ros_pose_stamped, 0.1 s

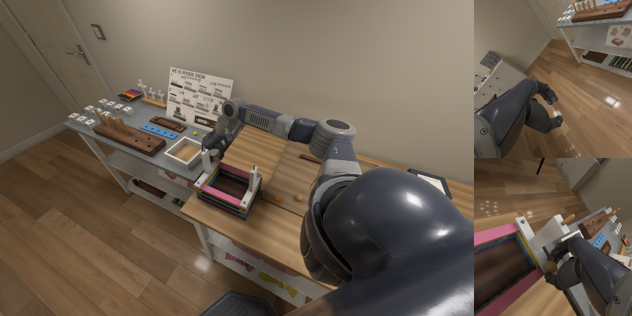R 570 -263 121, -6 -15 -99, 55 82 -16, 22, tips 15 28 124, 24 64 125, 6 66 125, -10 40 63, -21 39 57. L 386 410 251, 0 0 -100, -99 -17 0, 32, tips 15 -23 124, 23 -70 125, 7 -70 125, -10 -40 66, -22 -39 59. Base. Head -34 46. Camera 101 -45 651, 57 -39 -72, -56 -83 0
right_pose: {position: {x: 0.5697, y: -0.2625, z: 0.1206}, orientation: {x: -0.290, y: -0.954, z: 0.079, w: 0.009}}
right_gripper: {position: 0.0219}
right_thumb: {thumb_x: 0.0145, thumb_y: 0.0285, thumb_z: 0.1238}
right_index: {index_x: 0.0237, index_y: 0.0645, index_z: 0.1248}
right_middle: {middle_x: 0.0062, middle_y: 0.0663, middle_z: 0.1250}
right_ring: {ring_x: -0.0095, ring_y: 0.0403, ring_z: 0.0631}
right_little: {little_x: -0.0210, little_y: 0.0389, little_z: 0.0575}
left_pose: {position: {x: 0.3863, y: 0.4099, z: 0.2505}, orientation: {x: -0.765, y: 0.644, z: 0.000, w: 0.000}}
left_gripper: {position: 0.0317}
left_thumb: {thumb_x: 0.0151, thumb_y: -0.0235, thumb_z: 0.1245}
left_index: {index_x: 0.0233, index_y: -0.0698, index_z: 0.1250}
left_middle: {middle_x: 0.0065, middle_y: -0.0704, middle_z: 0.1251}
left_ring: {ring_x: -0.0098, ring_y: -0.0402, ring_z: 0.0658}
left_little: {little_x: -0.0217, little_y: -0.0391, little_z: 0.0592}
base: {forward: 0.0000, left: 0.0000, turn_left: 0.000}
head: {pan: -0.600, tilt: 0.804}

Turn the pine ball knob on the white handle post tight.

right_pose: {position: {x: 0.5696, y: -0.2618, z: 0.1212}, orientation: {x: -0.443, y: -0.892, z: 0.087, w: -0.012}}
right_gripper: {position: 0.0073}
right_thumb: {thumb_x: 0.0159, thumb_y: 0.0378, thumb_z: 0.1215}
right_index: {index_x: 0.0229, index_y: 0.0605, index_z: 0.1237}
right_middle: {middle_x: 0.0060, middle_y: 0.0612, middle_z: 0.1230}
right_ring: {ring_x: -0.0095, ring_y: 0.0404, ring_z: 0.0605}
right_little: {little_x: -0.0199, little_y: 0.0389, little_z: 0.0559}
left_pose: {position: {x: 0.3856, y: 0.4101, z: 0.2508}, orientation: {x: -0.765, y: 0.644, z: 0.000, w: 0.000}}
left_gripper: {position: 0.0322}
left_thumb: {thumb_x: 0.0152, thumb_y: -0.0232, thumb_z: 0.1243}
left_index: {index_x: 0.0233, index_y: -0.0699, index_z: 0.1250}
left_middle: {middle_x: 0.0065, middle_y: -0.0707, middle_z: 0.1252}
left_ring: {ring_x: -0.0099, ring_y: -0.0401, ring_z: 0.0658}
left_little: {little_x: -0.0210, little_y: -0.0389, little_z: 0.0584}
